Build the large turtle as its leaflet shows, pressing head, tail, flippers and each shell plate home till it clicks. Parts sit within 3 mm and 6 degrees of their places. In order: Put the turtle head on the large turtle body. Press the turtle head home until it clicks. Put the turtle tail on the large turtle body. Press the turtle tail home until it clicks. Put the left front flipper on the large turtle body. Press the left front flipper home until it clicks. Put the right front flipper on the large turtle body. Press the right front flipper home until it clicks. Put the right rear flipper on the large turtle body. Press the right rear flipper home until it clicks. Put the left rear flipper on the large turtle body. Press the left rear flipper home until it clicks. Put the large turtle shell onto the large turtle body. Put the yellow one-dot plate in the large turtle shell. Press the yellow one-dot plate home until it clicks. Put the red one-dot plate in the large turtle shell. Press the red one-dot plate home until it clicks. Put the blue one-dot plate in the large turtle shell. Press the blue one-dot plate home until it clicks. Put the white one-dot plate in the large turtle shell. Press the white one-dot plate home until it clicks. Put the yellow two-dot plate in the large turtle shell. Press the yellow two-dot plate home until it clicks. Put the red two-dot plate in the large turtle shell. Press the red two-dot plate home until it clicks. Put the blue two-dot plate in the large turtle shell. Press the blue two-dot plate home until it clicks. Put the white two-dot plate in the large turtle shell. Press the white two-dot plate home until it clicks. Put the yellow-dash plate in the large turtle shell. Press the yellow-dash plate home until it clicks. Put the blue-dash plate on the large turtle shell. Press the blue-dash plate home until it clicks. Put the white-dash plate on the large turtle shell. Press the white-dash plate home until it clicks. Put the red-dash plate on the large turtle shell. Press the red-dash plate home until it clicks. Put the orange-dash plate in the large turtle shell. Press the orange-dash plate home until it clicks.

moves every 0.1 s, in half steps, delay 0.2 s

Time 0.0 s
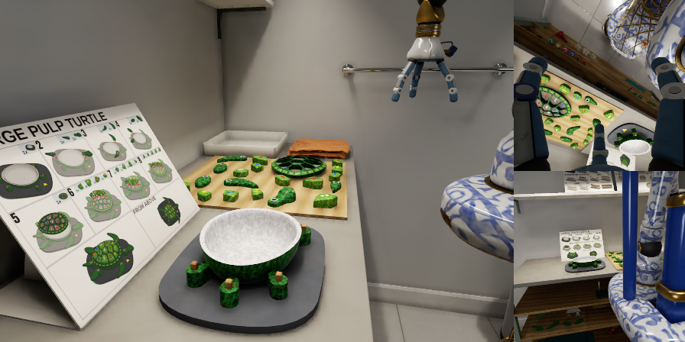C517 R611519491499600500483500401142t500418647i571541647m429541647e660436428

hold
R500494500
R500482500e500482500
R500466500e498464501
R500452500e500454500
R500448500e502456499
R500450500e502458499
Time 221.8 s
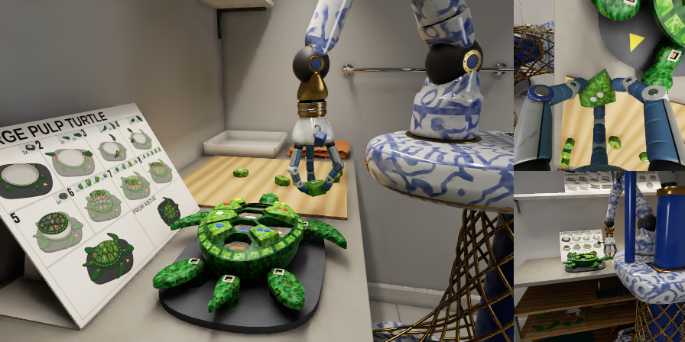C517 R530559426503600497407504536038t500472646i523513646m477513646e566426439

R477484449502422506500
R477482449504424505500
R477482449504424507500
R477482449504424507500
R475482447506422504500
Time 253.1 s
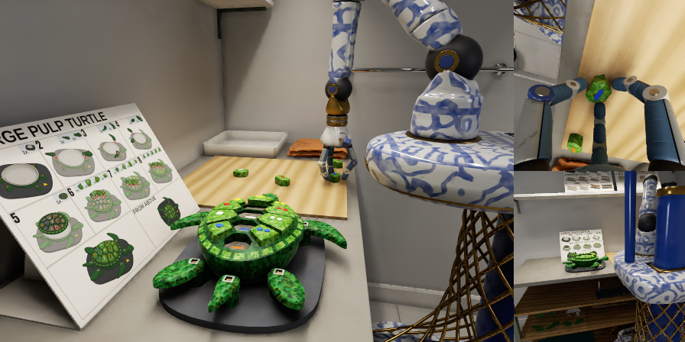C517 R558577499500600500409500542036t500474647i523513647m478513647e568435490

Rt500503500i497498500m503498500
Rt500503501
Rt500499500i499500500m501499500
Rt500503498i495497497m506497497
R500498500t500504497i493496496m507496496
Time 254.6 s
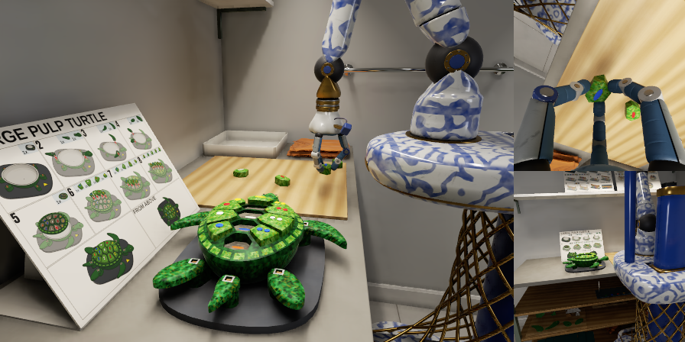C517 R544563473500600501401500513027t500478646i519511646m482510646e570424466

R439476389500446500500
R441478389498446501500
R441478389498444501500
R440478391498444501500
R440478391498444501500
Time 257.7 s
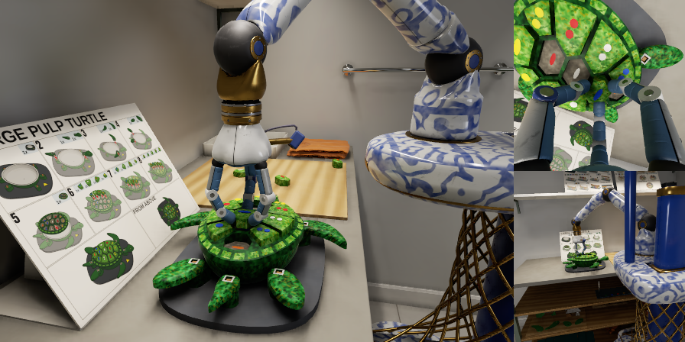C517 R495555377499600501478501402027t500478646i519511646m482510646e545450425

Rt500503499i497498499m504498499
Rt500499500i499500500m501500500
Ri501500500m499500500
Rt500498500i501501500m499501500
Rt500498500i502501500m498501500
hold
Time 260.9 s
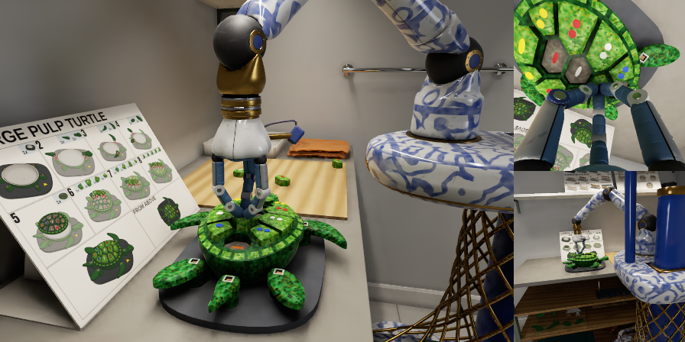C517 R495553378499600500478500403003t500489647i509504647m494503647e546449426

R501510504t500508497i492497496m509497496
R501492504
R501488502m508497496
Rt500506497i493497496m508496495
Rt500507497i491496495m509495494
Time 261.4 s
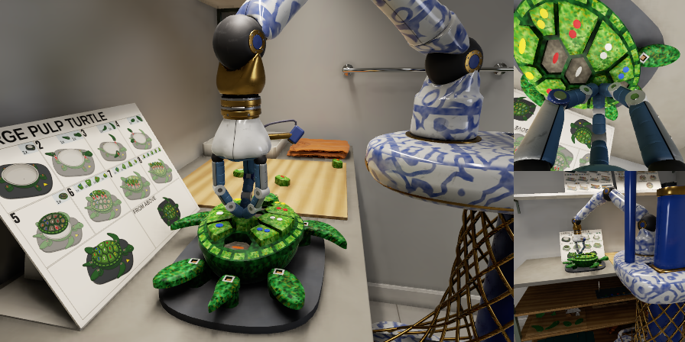C517 R495552378500600500478500402000t500491646i507503646m495502647e546448426

R500498500i490495494m510495493
Rt500508496i489495494m511494493
Rt500509495i488494493m512494492
Rt500510495i488494492m513493492
R500498500t500507496i490495494m511494493
Rt500502499i497499498m504498498
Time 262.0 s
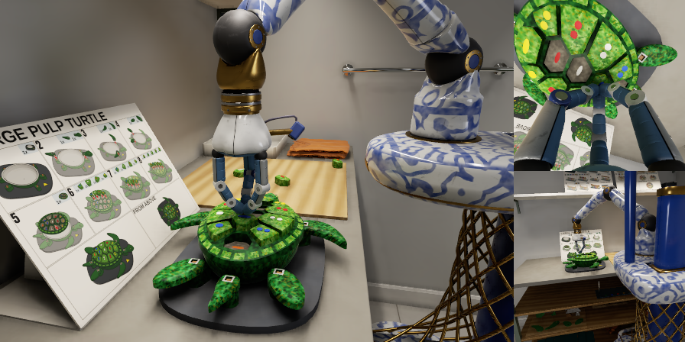C517 R495551378500600500478500402000t500492646i507503646m495502646e546448427

hold
Rt500502499i497499498m504498498
hold
R499490504t500500499i499500499m501499498
R500472513t500491500i508505500m491505500
R498466534t500482500i517510500m481511500
R498478564500496500500t500479501i519512501m478513501
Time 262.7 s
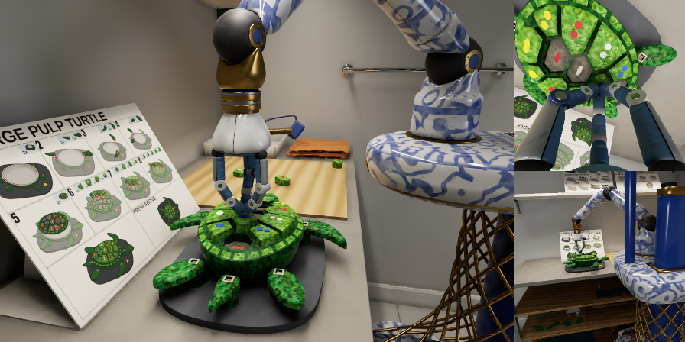C517 R495550379500600500478500402001t500490646i508504646m494503646e547446428

R497496594499492498500i515509501
R495510615499490498500m491505500
R494518626500488500500i503502500
R495522628502484499500m500501500
R493520628502484499500
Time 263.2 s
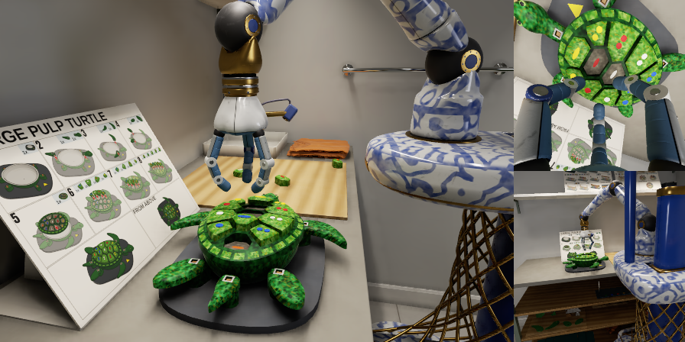C517 R494547400500600499483499401047t500468647i527515647m473515647e549440442

R494522630500484500500
R494522630500482500500
R496522630500482500500
R494520626502482499500
R495522628502482499500
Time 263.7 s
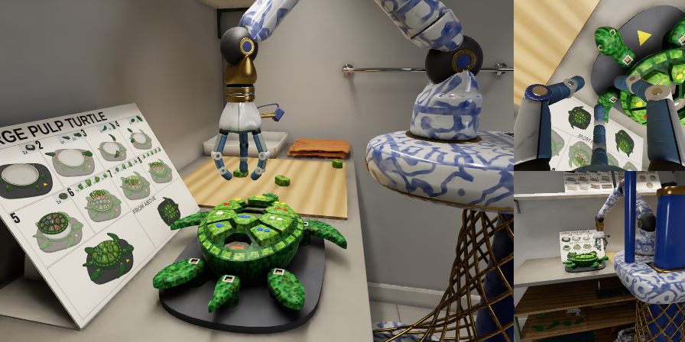C517 R492553434500600500499500400048t500468647i528516647m473516647e550439460

R493522628500482500500
R493522626500482500500
R493522628500482500500
R495520628500484500500
R495520628500484500500
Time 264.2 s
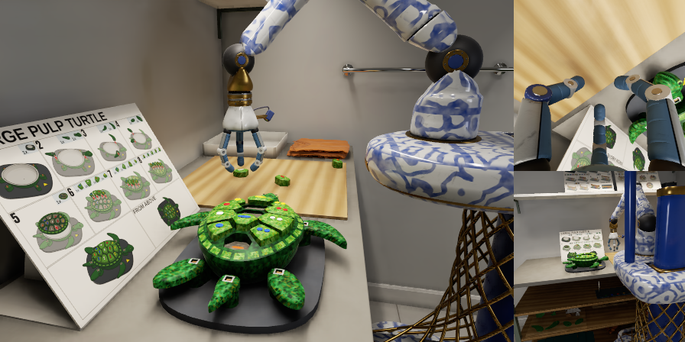C517 R490558463500600500513500401048t500468647i528516647m473516647e550442475

R494522626503486501500
R494524624503488501500
R494524618501488502500
R495526596500490500500
R496530566
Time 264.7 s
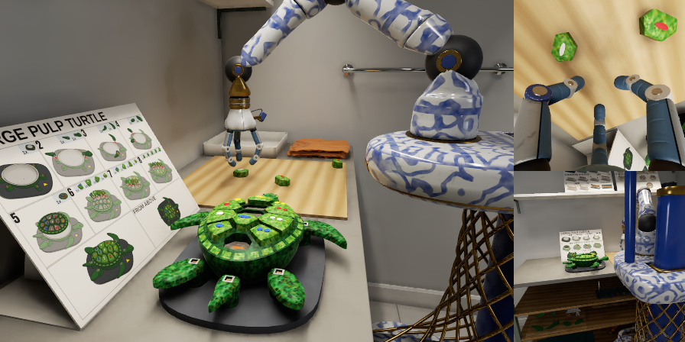C517 R488565500500600500528500404048t500468647i528516647m473516647e552454495

R498528534
hold
hold
hold
R500500500
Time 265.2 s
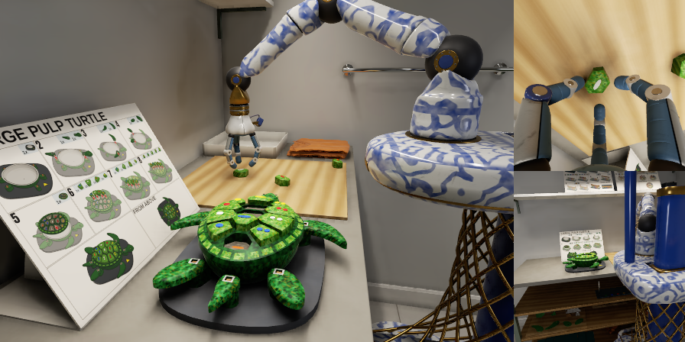C517 R487570512500600500531500405048t500468647i528516647m473516647e551460500

hold
hold
R498500501
hold
hold
hold
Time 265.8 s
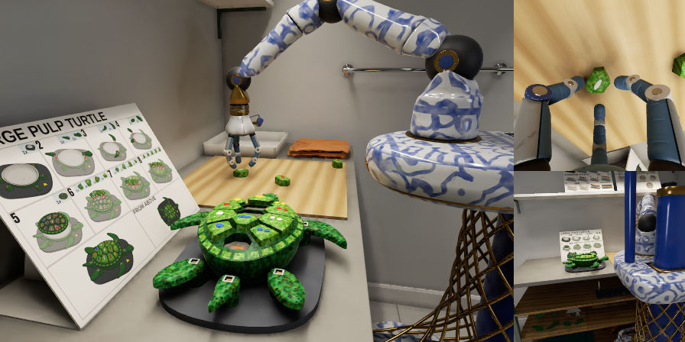C517 R487571512500600500531500405048t500468647i528516647m473516647e551460500

R500516500
R500530500
R500532500
R500524500
R500516500
hold
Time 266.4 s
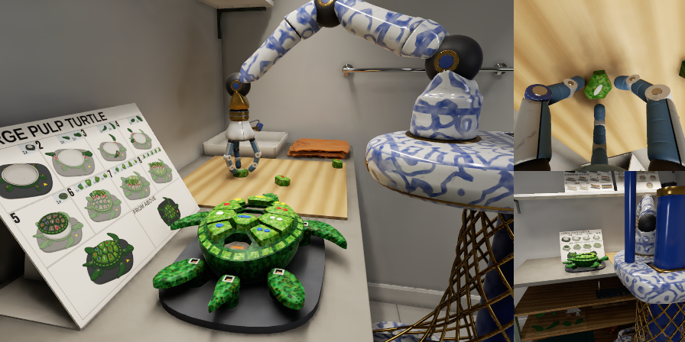C517 R487576512500600500531500405048t500468647i528516647m473516647e549464500

hold
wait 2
Rt500504500i497499500m503498500
Rt500510500i493496500m508495500
Rt500503499i498499499m502498499
Rt500506498i493496498m507496498
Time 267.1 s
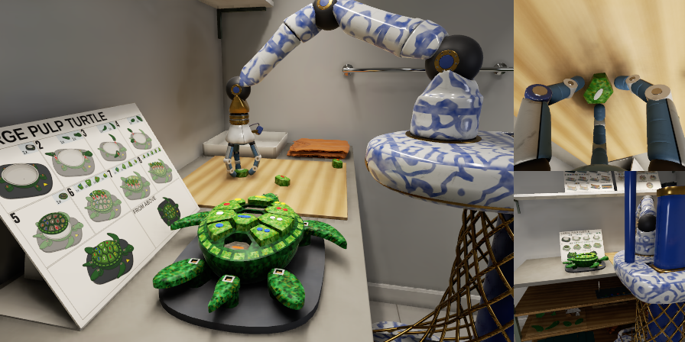C517 R487577512500600500531500405045t500470647i527516647m474515647e549464500

Rt500504500i497498500m503498500
hold
Rt500501500i499499500m501499500
Rt500503498i494496497m506496497
R502496499t500505497i492495496m508495496
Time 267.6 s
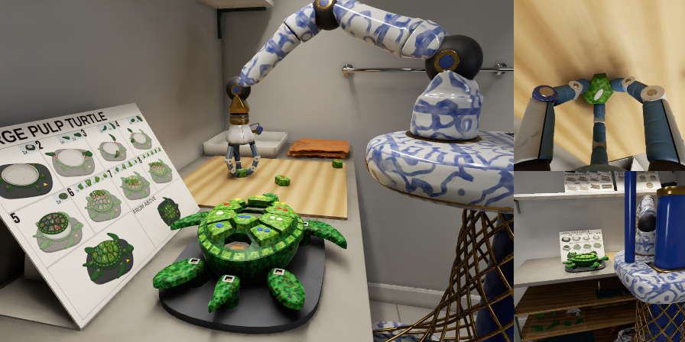C517 R486577512500600500531500405034t500476647i522513647m479512647e549464500

R501478496t500508497i491495496m510495496
R499458485m509496497
R503452463500504500500
R505456437500506500500m508495497
R506464410500510500500i492495497
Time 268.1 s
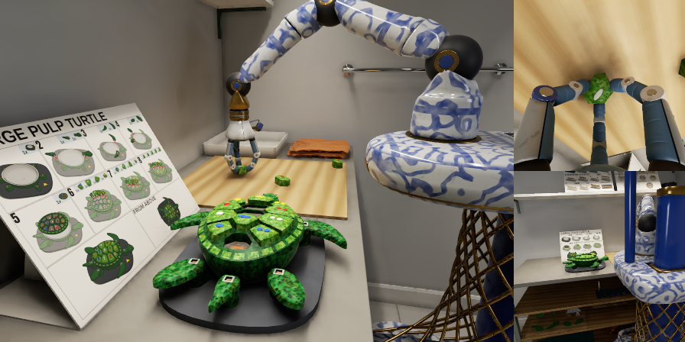C517 R487572510500600500531500405032t500477646i521512646m480512646e551459498

R508470388500512500500
R509476379500514500500
R509478377499516498500
R508478375499516498500
R509478373497518499500
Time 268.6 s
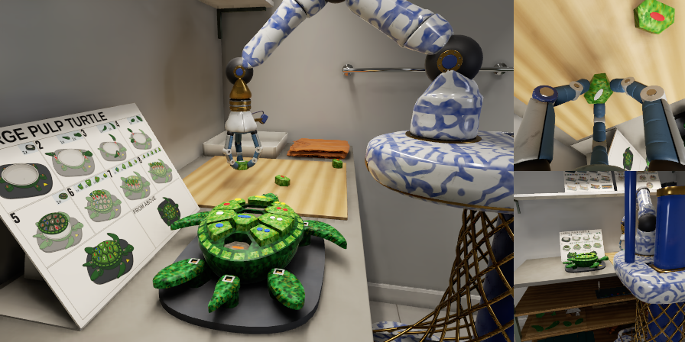C517 R489564484499600501521501402032t500477646i521513646m480512646e550446483

R510478375497518499500
R508478375499518498500
R509478377500518500500
R509478377500520500500
R509476377498520501500
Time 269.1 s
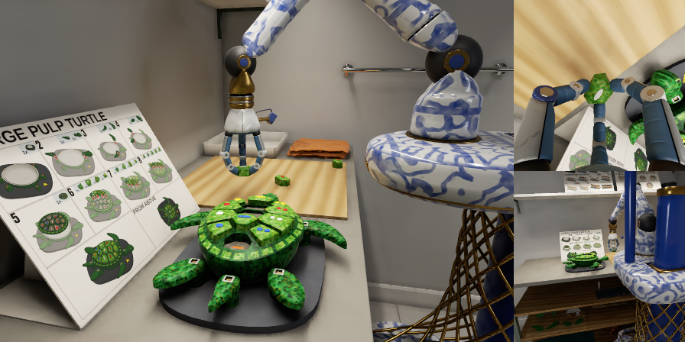C517 R492558451500600500505500400032t500477646i521513646m480512646e549440465

R508478375497518499500
R508478375497516499500
R508478375500516500500
R509478377500516500500
R509480377500514500500
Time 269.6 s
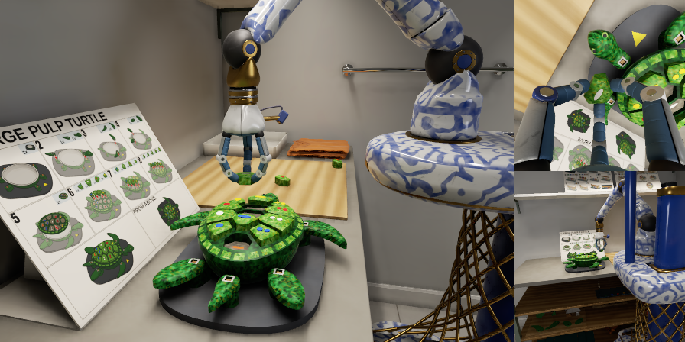C517 R494552419500600499488499401032t500477646i521513646m480512646e550438448

R507484386498512501500
R507490399498510501500
R505506431
R504520461
R501518485
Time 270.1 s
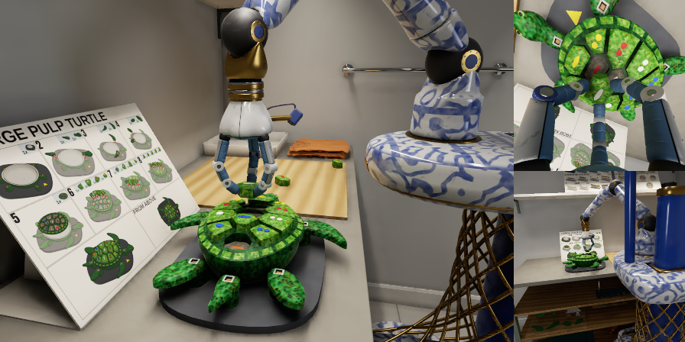C517 R497548390500600499477499403032t500477646i521513646m480512646e549442433

hold
hold
hold
R501508502
R501518502
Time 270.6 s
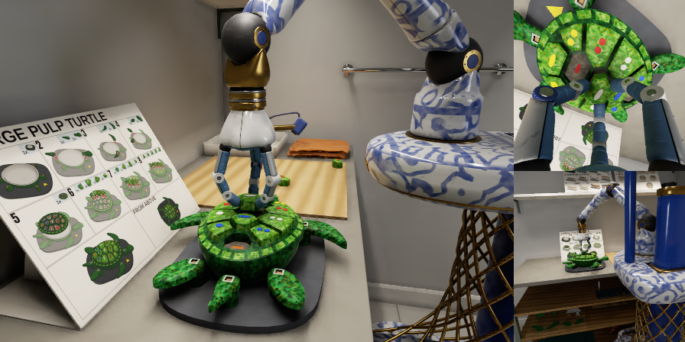C517 R497551387500600499477499403032t500477646i521513646m480512646e548443432

R501516502
R500508500
hold
R500502500
hold
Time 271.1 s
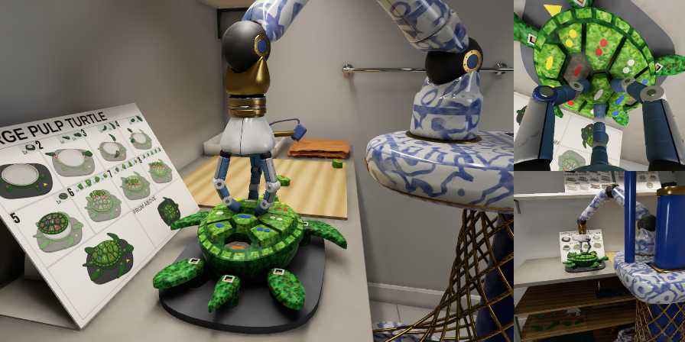C517 R497554387500600499477499403032t500477646i521513646m480512646e547445431

hold
hold
Rt500503499i496498499m505497498
Rt500500501i499500500m501500500
Rt500499500i501500500m499501500
Rt500499500i501501500m498501500
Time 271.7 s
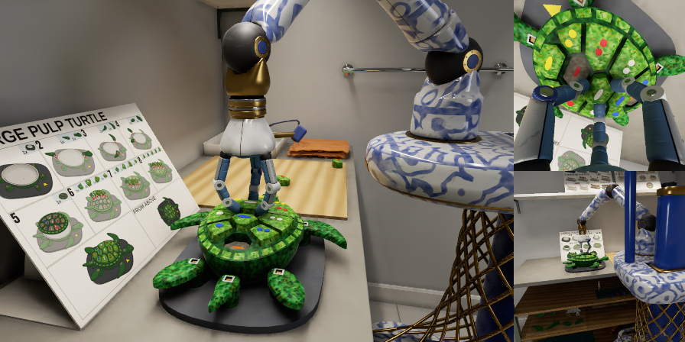C517 R497554387500600499477499403033t500476647i522513646m479512646e547445431

Rt500498499i502501500m498501500
Rt500497500i502501500m498501500
Rt500497500i502501500m498501500
Rm498501500
hold
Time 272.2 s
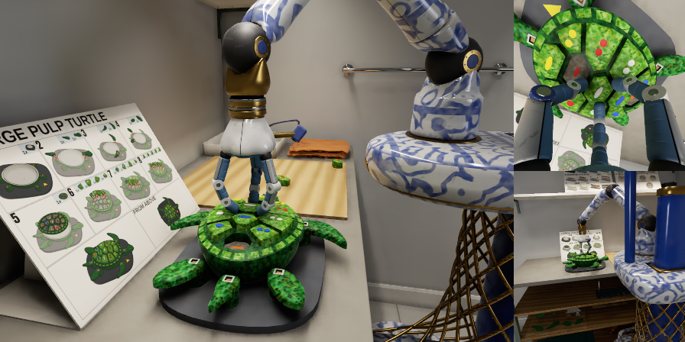C517 R497554387500600499477499403041t500472647i525514646m476514647e547445431

Rt500499500
R500494500
R500486500
R500484500
hold
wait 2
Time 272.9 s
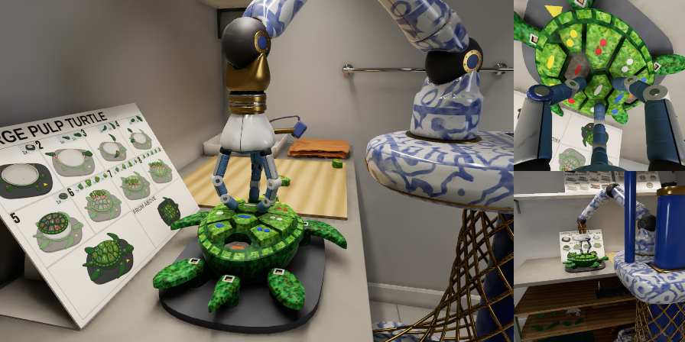C517 R497552387500600499477499403042t500471647i525515647m475514647e548444432

R501488502t500506500i496497500m504497500
R501480502
R501484502502500499500t500506500m505497500
Rt500506500i496498500m505498500
R498502501t500506500i496498500m505498500
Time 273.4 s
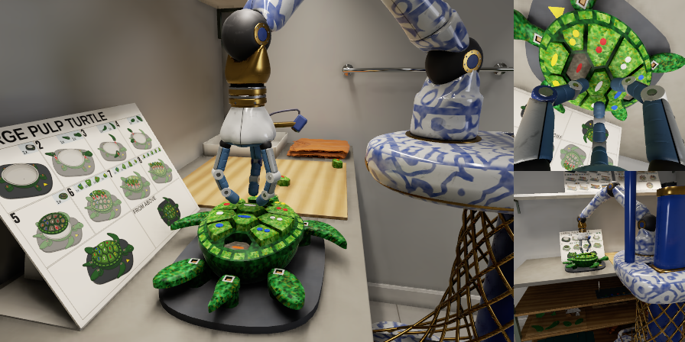C517 R497549387500600499477499403033t500476647i522512647m479512647e549442432

R501504502t500506500i496498500m505497500
R501504502t500506500i496498500m505497500
Rt500506500i496498500m505497500
R500502500t500506500i496498500m505497500
R500504500t500506500i496497500m505497500
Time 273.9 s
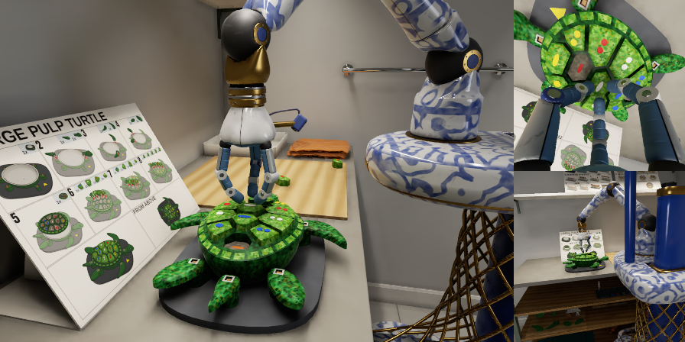C517 R497550387500600500477500403018t500485647i517510647m486508647e548443432

Rt500506500i496497500m505497500
R500502500t500506500i496497500m505497500
R500502500t500505500i495498500m505497500
R500504500i495498500m505497500
R500512500i495498500m505497499
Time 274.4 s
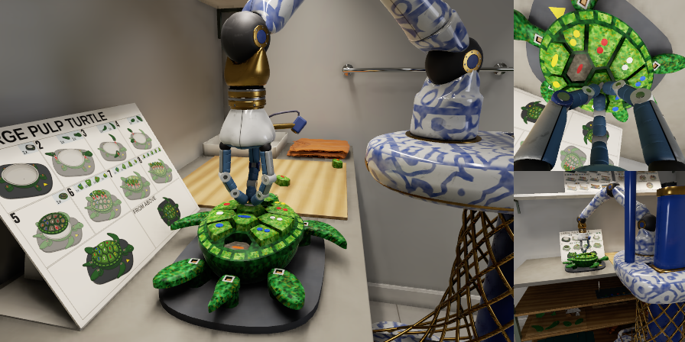C517 R497551387500600500477500403003t500494647i511506647m492505648e548443432

R501520502t500502499i495497500
R503526501502500499500i495497500
R503532501502500499500t500512493i487492491m515491490
R503534501t500522486i475486480m527484479
R501530502t500529479i468482470m534480468
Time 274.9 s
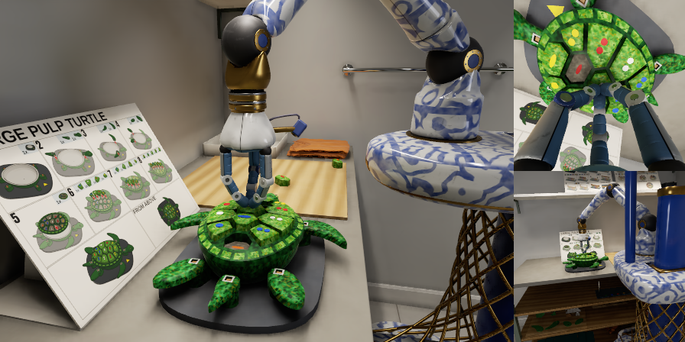C517 R497552387499600500477500403000t500494647i507504647m494504648e548444431

R500510500
R502490499t500527481i470482472m532480470
R502486499
hold
hold
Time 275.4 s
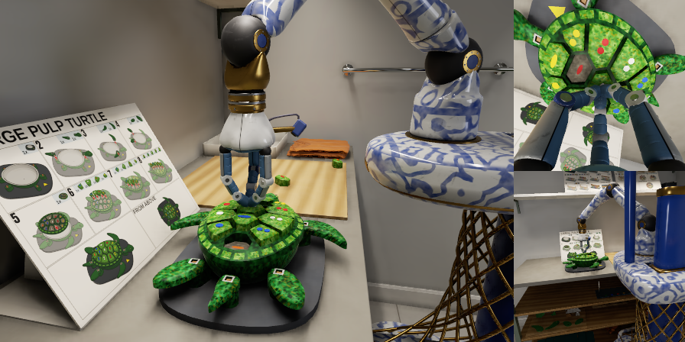C517 R497551387500600500477500403000t500496646i506504646m496504646e548443432

hold
R502482506t500526482m531480471
R502468514t500514489i481488483m520486482
R507470535500504500500t500490498i503501496m496500496
R512484557500508500500t500474500i521512500m478511500
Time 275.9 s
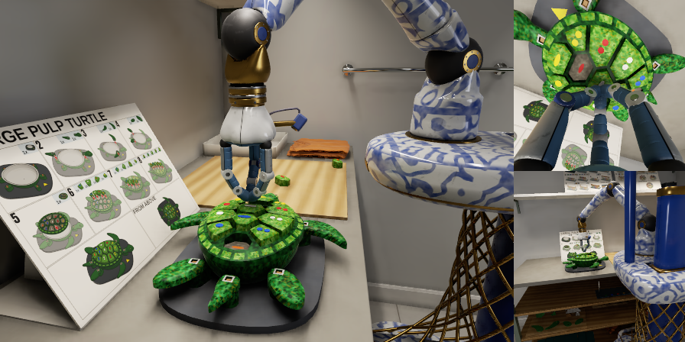C517 R497548389500600500477500403000t500496646i506504646m495504646e550441433

R518500582500514500500t500477501i522514502m477514501
R522512600500518500500t500480502m480512503
R524520612500524500500
R525524616500528500500i503501500
R525524616498530501500i501500500
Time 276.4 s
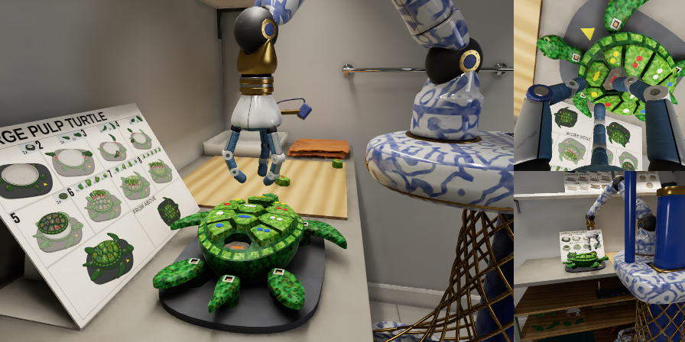C517 R502548410499600500464500407047t500469647i527516646m473516646e555433443

R525524616498532501500
R527524615500534500500
R527524615500534500500
R524524614501532502500
R524524614501534502500
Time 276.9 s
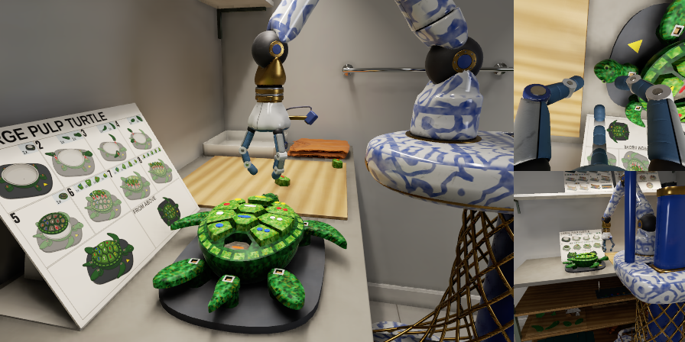C517 R508555440498600499439498421049t500467647i528516646m472516647e559430455

R525524616500534500500
R524524614498530501500
R525524616498528501500
R524524614500528500500
R522524608500524500500
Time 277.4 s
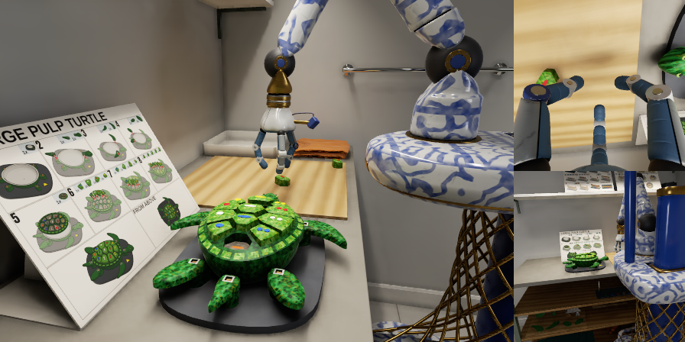C517 R514561471497600498419496442049t500467647i528516646m472516647e561431470

R521526596500520500500
R516530568
R509530539501504502500
R503520516
R502508506
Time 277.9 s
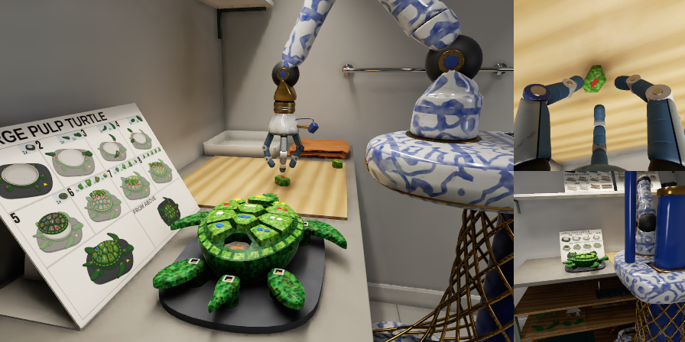C517 R518568492496600498411496454049t500467647i528516646m472516647e560436482

hold
hold
R495514497500502500500
R493528498
R493536498
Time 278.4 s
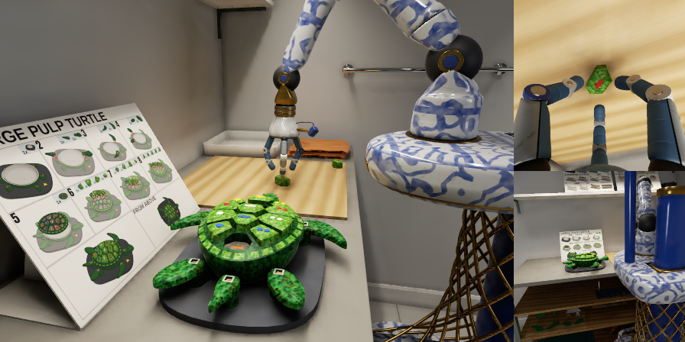C517 R518570493496600498411495454049t500467647i528516646m472516647e559437483

R497532499
R499520498
hold
R500500500502500499500
hold
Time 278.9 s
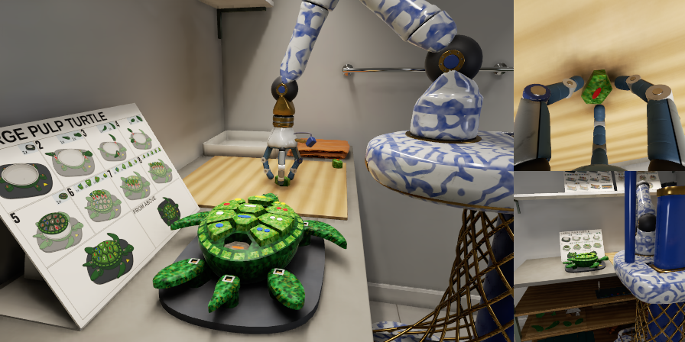C517 R517577492496600498411495455049t500467647i528516646m472516647e555442484

hold
Rt500503500i498499500m502498500
Rt500508500i493496500m507496500
Rt500501500i499499500m502499500
Rt500505499i494496498m506496498
Rt500503500i498498500m503498500
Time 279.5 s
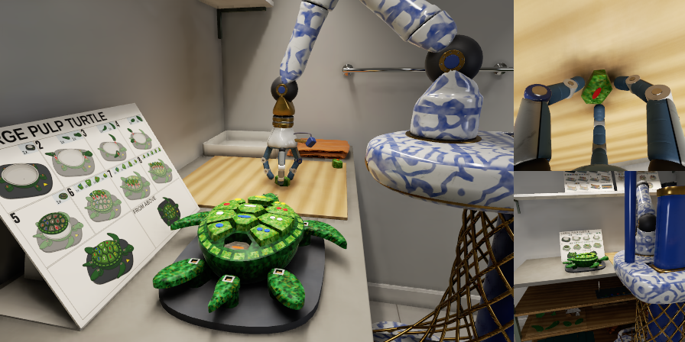C517 R517577492496600499411496455041t500472647i525515647m475514647e555442483

Rt500505500i497498500m504498500
Rt500501500i500500501m501500500
Rt500503498i495497498m505497498
R500498500t500505497i492496496m507495496
R499480496
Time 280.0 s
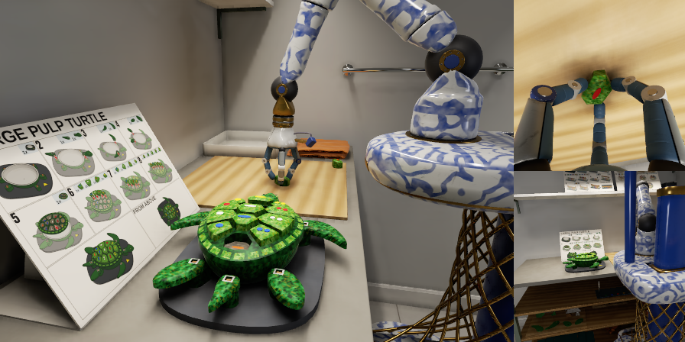C517 R517577492496600499411496455037t500473647i523513647m477513647e555442483

R498460488t500506498i492496497m508495497
R495452466500496500500i493496498m508496498
R488454443500490500500
R484460417499482498500
R480464399499474498500
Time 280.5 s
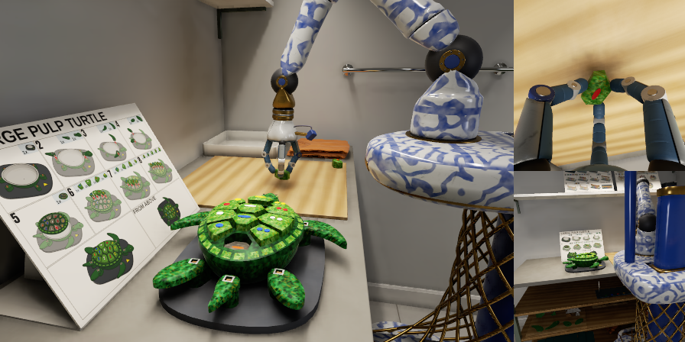C517 R516569488496600499412496453035t500474646i522513646m478512646e559435478

R478468385500470500500
R475470378500466500500
R475472378497464499500
R475472378497462499500
R476472380498460501500
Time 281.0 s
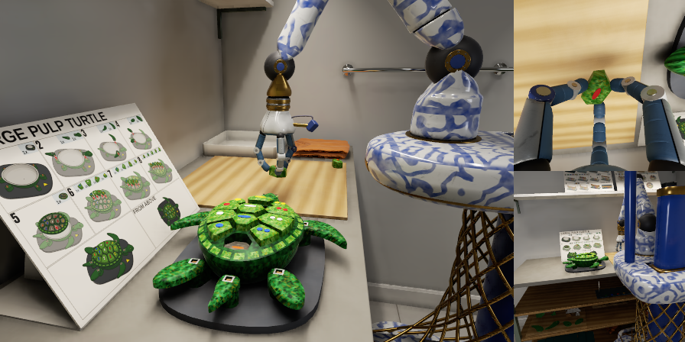C517 R511560459497600498426497432035t500474646i522513646m479512646e559431463

R475472378500460500500
R475472376500462500500
R475472378498464501500
R475470376498466501500
R475472378498468501500
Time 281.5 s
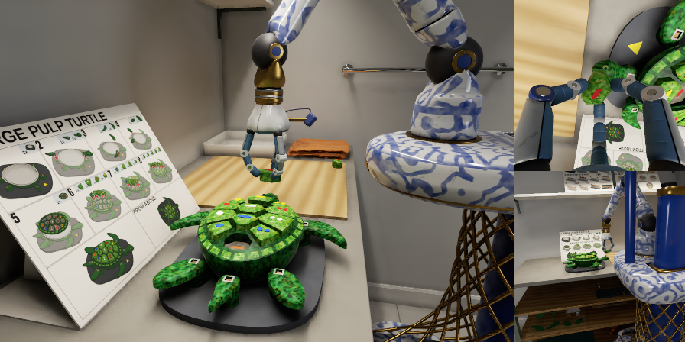C517 R506554431499600498451497413035t500474646i522513646m479512646e557431453

R476478388498474501500
R481486403498480501500
R487502433498488501500
R491518461
R495516485
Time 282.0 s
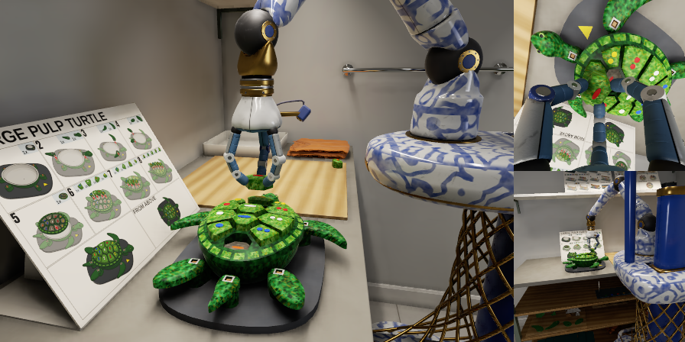C517 R500547399499600496476496403035t500474646i522513646m479512646e552437440

R499506496
hold
R501500502
R501502502
R503506503499500503500
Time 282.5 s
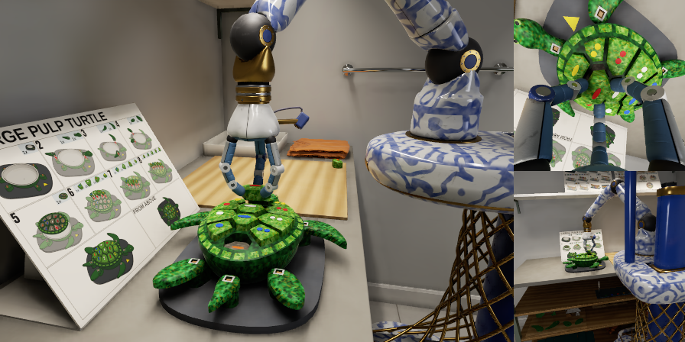C517 R499550395499600496477496403035t500474646i522513646m479512646e551439439

R504512505
R504516505
R501516502
R499514498
R499510496
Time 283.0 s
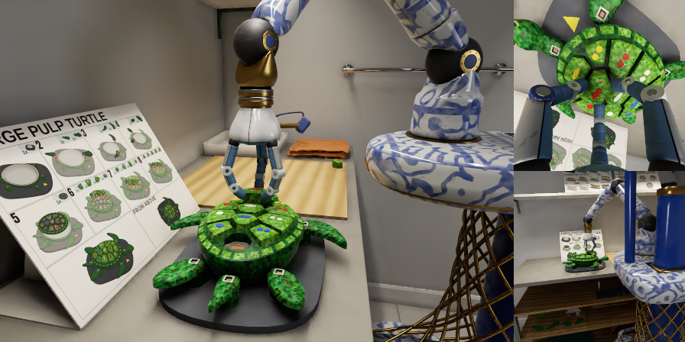C517 R500553396498600495477495403035t500474646i522513646m479513646e550439439

R499506498
hold
R500500500
hold
Rt500505499i492495497m508495496
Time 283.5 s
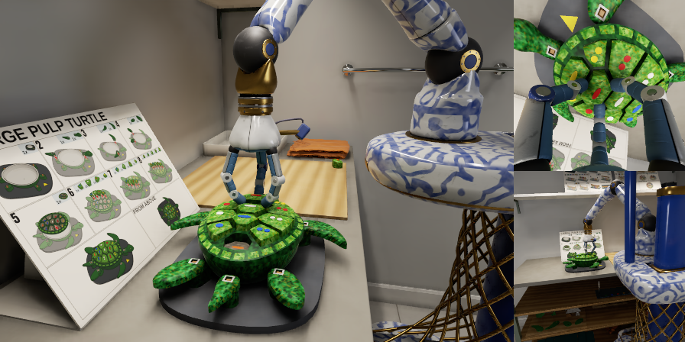C517 R499555396498600495477495403035t500474646i522513646m478513646e549440438

hold
Rt500504499i494496498m506496497
Rt500502499i498499499m502499499
Rt500500499i500501500m499501500
Rt500499499i501501500
Rt500498500i502501500m498501501
